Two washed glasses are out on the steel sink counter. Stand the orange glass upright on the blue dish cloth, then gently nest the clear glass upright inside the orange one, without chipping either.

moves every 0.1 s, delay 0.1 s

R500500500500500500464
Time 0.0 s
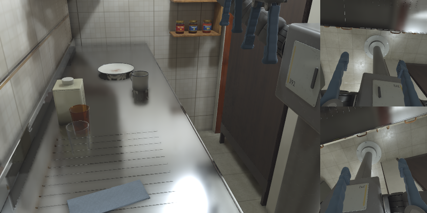C526 R561542491500600500491500600124e562512567 L564547422500600500491500600124e582507345

R495502499500500501500
R487504498500499503500e505496502
R471509496499499505500e503497502
R455514493499499507500
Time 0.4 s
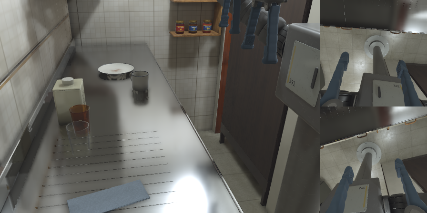C526 R558543491498600500491500600089e563512567 L564547422500600500491500600124e582507345

R441519491499499508500
R432523489499499509500
R428524489499499510500
R427524489498498511500
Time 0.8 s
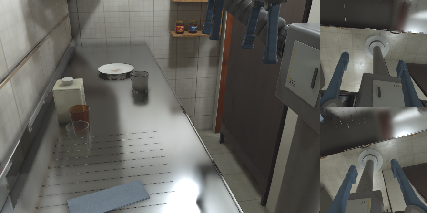C526 R539549487490599498490501599088e560514565 L564547422500600500491500600124e582507345

R426525489498498511500
R426525488498498512500
R426525488498498513500
R426526488499498513500e480522487
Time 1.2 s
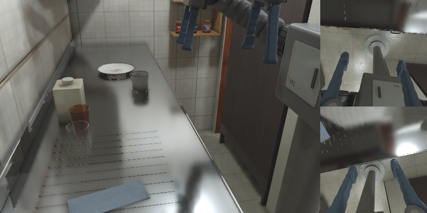C526 R517557484479598496488501599088e555519562 L564547422500600500491500600124e582507345

R426526488498498514500
R426527489498498513500
R426527488498498513500
R427527488498498513500
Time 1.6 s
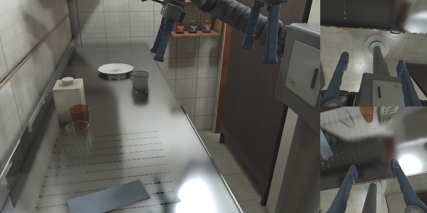C526 R494565480467594494485501599088e549526557 L564547422500600500491500600124e582507345

R427528488499498513500
R428529488499498513500
R428530488498498513500e481531480
R429530488498498512500e482533478
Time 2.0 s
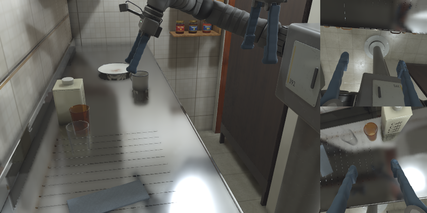C526 R472574476456589492483500599088e543533551 L564547422500600500491500600124e582507345

R429532488498498511500e482534475
R430533489498499510500e483533471
R431536489499499509500
R433539489499499509500
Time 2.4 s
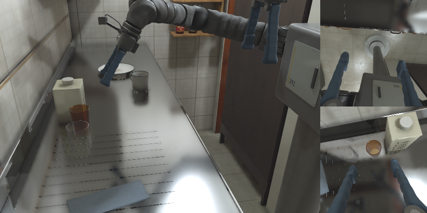C526 R450584473447584490482500598088e538543542 L564547422500600500491500600124e582507345

R440541490499499507500
R449542491
R463538493
R477531495
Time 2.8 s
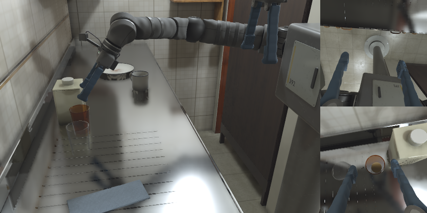C526 R433596470443582489481500598088e534552531 L564547422500600500491500600124e582507345

R488521497
R495512499
hold
hold
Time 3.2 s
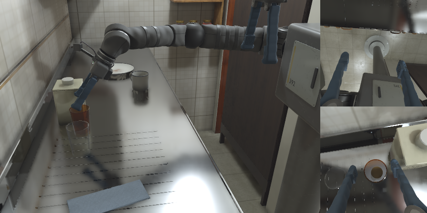C526 R430601470443581489481500598088e534555528 L564547422500600500491500600124e582507345

hold
R500502500
R499508500
R497516501
R496526501
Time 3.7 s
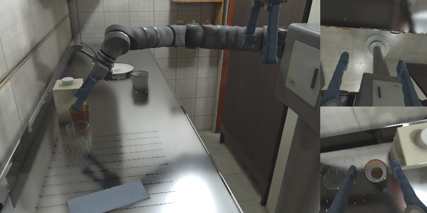C526 R430603470442581489481500598088e534556528 L564547422500600500491500600124e582507345

R496531501
R497529501
R498523501
R499513500
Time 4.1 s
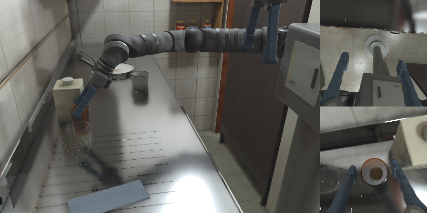C526 R429611470443581489481500598088e534561527 L564547422500600500491500600124e582507345

hold
hold
R500501500500500500473
hold
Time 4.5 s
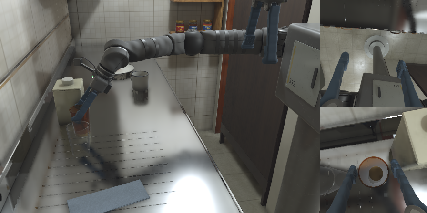C526 R429614470442581489481500598088e533562527 L564547422500600500491500600124e582507345

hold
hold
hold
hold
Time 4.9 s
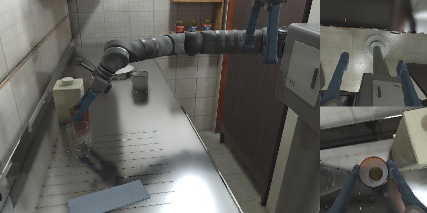C526 R429614470442581489481500598067e533562527 L564547422500600500491500600124e582507345

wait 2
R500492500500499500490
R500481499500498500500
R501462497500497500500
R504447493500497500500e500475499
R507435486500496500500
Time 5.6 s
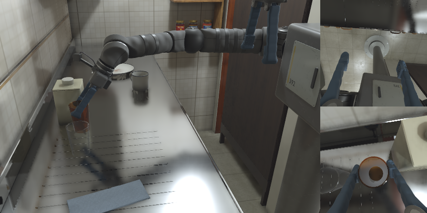C526 R429605469443581487478500598068e534557527 L564547422500600500491500600124e582507345

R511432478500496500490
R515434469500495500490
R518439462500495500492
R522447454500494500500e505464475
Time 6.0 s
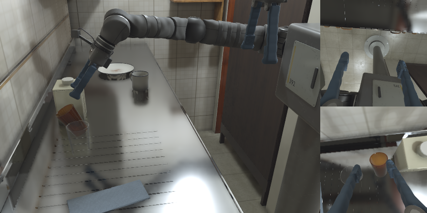C526 R433585461443581484474500596060e534546523 L564547422500600500491500600124e582507345

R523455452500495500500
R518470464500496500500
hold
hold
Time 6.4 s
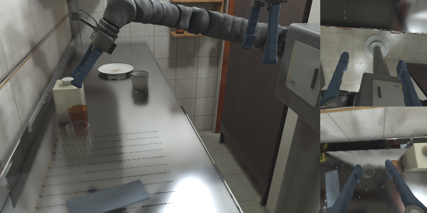C526 R439573449444581482469500595060e536538516 L564547422500600500491500600124e582507345

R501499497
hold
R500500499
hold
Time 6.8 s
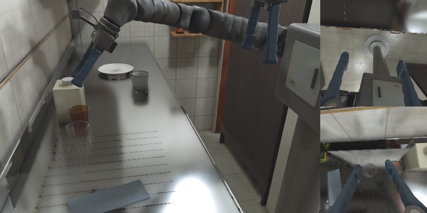C526 R439573448444581482469500595060e536538516 L564547422500600500491500600124e582507345

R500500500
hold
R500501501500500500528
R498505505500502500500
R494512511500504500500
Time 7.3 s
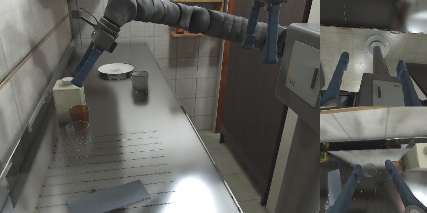C526 R439573449444581482469500595060e536538516 L564547422500600500491500600124e582507345

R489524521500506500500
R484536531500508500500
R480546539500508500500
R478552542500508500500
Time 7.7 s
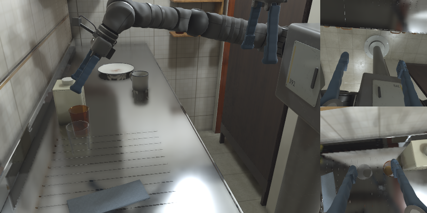C526 R435582457443581486476500597088e535543520 L564547422500600500491500600124e582507345

R480553538
R484550531
R490540521
R494530513
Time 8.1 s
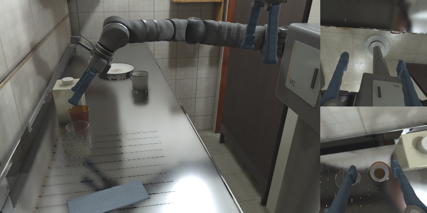C526 R429598467442581488481500598088e534551525 L564547422500600500491500600124e582507345

R497518506
hold
hold
R500501500
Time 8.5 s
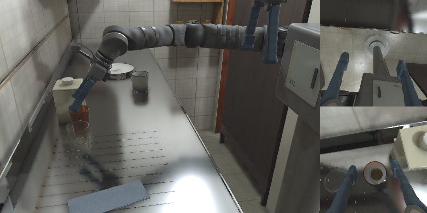C526 R429602469442581489481500598088e533554525 L564547422500600500491500600124e582507345

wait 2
R500507500
R500515500
R500525500
R500529500
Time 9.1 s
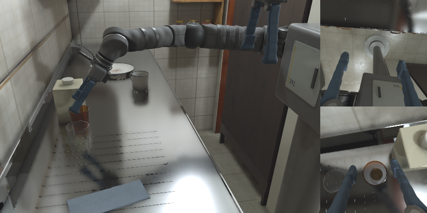C526 R429605469442581489481500598088e533556526 L564547422500600500491500600124e582507345

R501527501
R501521501
R500512500
R500507500
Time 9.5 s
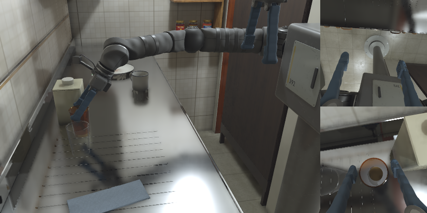C526 R429613469442581489481500598088e533559526 L564547422500600500491500600124e582507345

hold
R500501500500500500469
hold
hold
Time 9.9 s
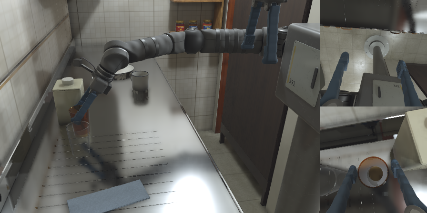C526 R429614469442581489481500598088e533560526 L564547422500600500491500600124e582507345

hold
hold
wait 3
R502493500500499500500
R507485499500498500500
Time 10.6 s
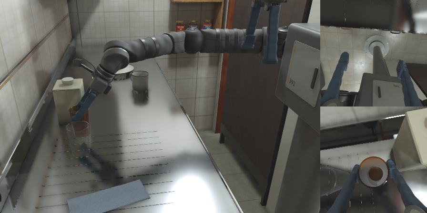C526 R429614469442581489481500598066e533560526 L564547422500600500491500600124e582507345

R523477497500496500500e503490524
R540474493500495500500
R556475486500494500500
R564477478500493500500
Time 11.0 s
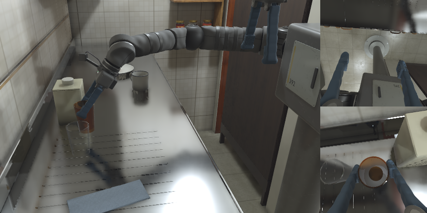C526 R438607467442580486476500597066e535556535 L564547422500600500491500600124e582507345

R566481467500493499500
R562484458500492499500
R554488447500492499500
R546492438500492499500
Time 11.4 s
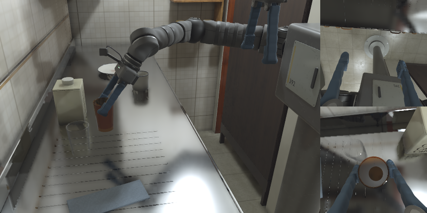C526 R457601456444580482469500595066e536551540 L564547422500600500491500600124e582507345

R536496430500492499500e493496460
R527499426500492500500e493500450
R519501424500492500500e494503443
R513503422500492500500e496505438
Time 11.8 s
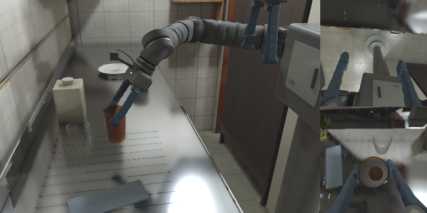C526 R467600434446581477461500592066e534550526 L564547422500600500491500600124e582507345

R509506422499493500500
R505508422499493500500
R503511422499494501500
R501513424500495501500
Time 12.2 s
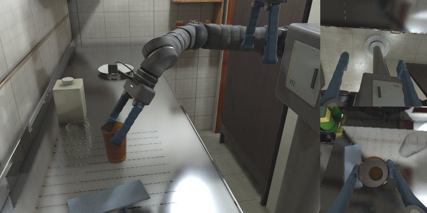C526 R469603410448581473454500589066e534552505 L564547422500600500491500600124e582507345

R500516429
R500518439
R500519457
R500517474
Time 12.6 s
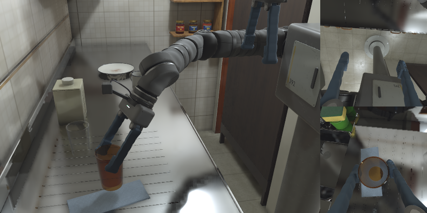C526 R469608390449581472452500588066e541556482 L564547422500600500491500600124e582507345

R499512488
hold
hold
hold
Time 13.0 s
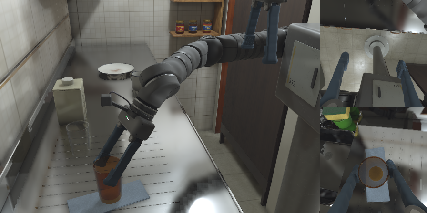C526 R469611386448581472452500588066e542558479 L564547422500600500491500600124e582507345

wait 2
R500501500
R500503500
R500504500
R500505500
R500504500
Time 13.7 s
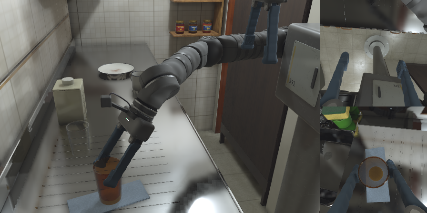C526 R469612386448581472452500588066e542558479 L564547422500600500491500600124e582507345

R500505500
R500504500
R500505500
R500499500
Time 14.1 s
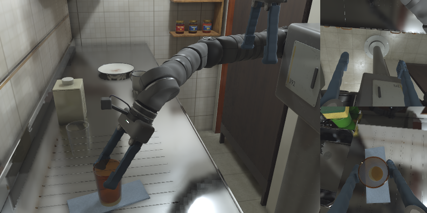C526 R469613386448581472452500588066e542559479 L564547422500600500491500600124e582507345

R500499500
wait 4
R500500500500500500532
hold
hold
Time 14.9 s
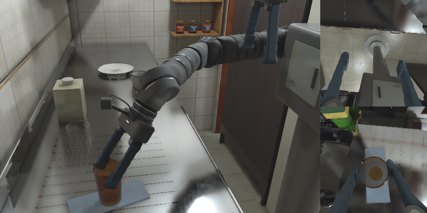C526 R469613386448581472452500588066e542559479 L564547422500600500491500600124e582507345

hold
hold
hold
hold
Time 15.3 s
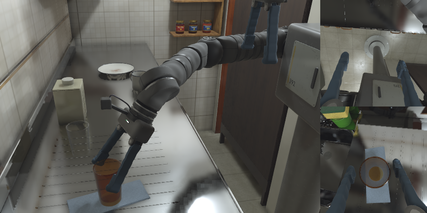C526 R469613386448581472452500588098e542559479 L564547422500600500491500600124e582507345

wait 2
R500493500500501500500
R500485501500502500500
R499472502499504501500
R496463506499505501500
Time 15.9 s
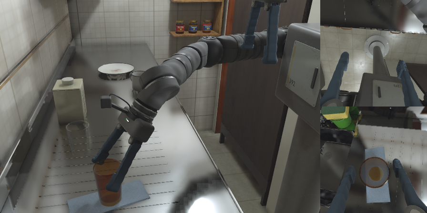C526 R469611387448581472453500588098e542557478 L564547422500600500491500600124e582507345

R488461519499506501500
R479465532500506501500
R471473546500506501500
R466481553500506502500
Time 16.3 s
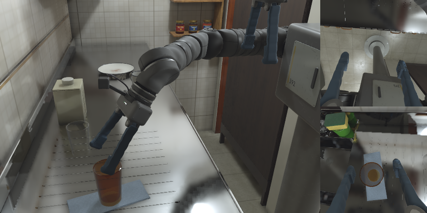C526 R465599392445580475458500591098e541550483 L564547422500600500491500600124e582507345

R464488558499507502500
R463493560499507502500e488500540
R462497560499506501500e489504538
R462501560500506501500
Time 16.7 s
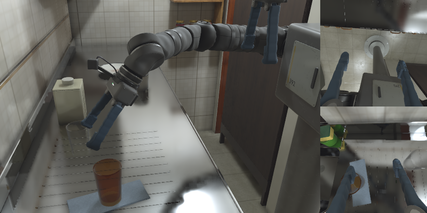C526 R454595410442579478465500594098e537549496 L564547422500600500491500600124e582507345

R462505560500505501500
R463508559500505501500
R467513553
R472515545
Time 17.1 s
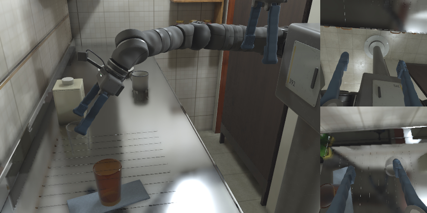C526 R442597428440578481470500595098e534551506 L564547422500600500491500600124e582507345

R480516531
R487514520
hold
R497506505
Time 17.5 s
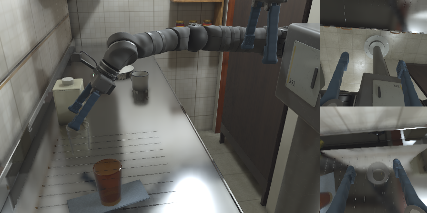C526 R436601438440578482471500596098e534554509 L564547422500600500491500600124e582507345

R499502502
hold
hold
R500507500
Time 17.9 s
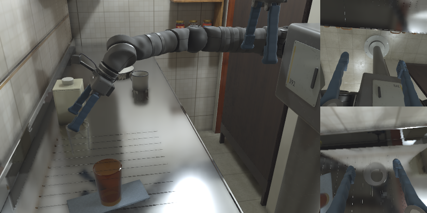C526 R436602439440578482471500596098e534554510 L564547422500600500491500600124e582507345

R500515500
R500525500
R500529501
R500527500
